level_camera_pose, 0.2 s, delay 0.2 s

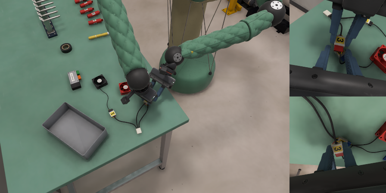R -14 822 517, 14 98 16, -77 1 63, 23. L 7 830 542, -50 61 -61, -77 0 63, 34. Camera 1720, -2 84 55, 100 3 0
R496705379514598516423501563023 L502708386450561439423500563034

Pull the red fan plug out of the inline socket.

R496706379514598516423501563000 L502708385449562440423500564000
